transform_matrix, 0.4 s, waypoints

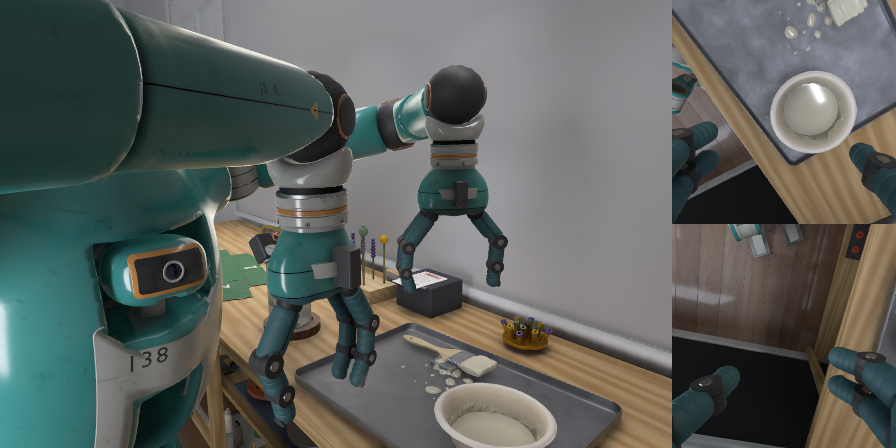R 372 -54 219, 0 -1 -100, 27 96 -1, 65, tips 0 -42 146, 12 41 147, -12 40 147. L 431 213 244, 0 0 -100, 89 46 0, 97, tips 0 58 146, 12 -56 147, -12 -57 147. Base. Camera 557 -390 447, -43 88 -21, 90 43 -3
right matrix: -0.962 0.273 0.004 0.372 0.273 0.962 -0.007 -0.054 -0.006 -0.006 -1.000 0.219; gripper: 0.065; thumb: 0.000 -0.042 0.146; index: 0.012 0.041 0.147; middle: -0.012 0.040 0.147
left matrix: -0.464 0.886 0.001 0.431 0.886 0.464 0.000 0.213 0.000 0.000 -1.000 0.244; gripper: 0.097; thumb: 0.000 0.058 0.146; index: 0.012 -0.056 0.147; middle: -0.012 -0.057 0.147
base: 0.000 0.000 0.000

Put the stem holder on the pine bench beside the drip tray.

right matrix: -0.962 0.273 0.004 0.372 0.273 0.962 -0.008 -0.054 -0.006 -0.006 -1.000 0.219; gripper: 0.066; thumb: 0.000 -0.043 0.146; middle: -0.012 0.041 0.147
left matrix: -0.788 0.616 0.000 0.450 0.616 0.788 -0.002 0.301 -0.002 -0.002 -1.000 0.207; gripper: 0.098; index: 0.012 -0.057 0.147
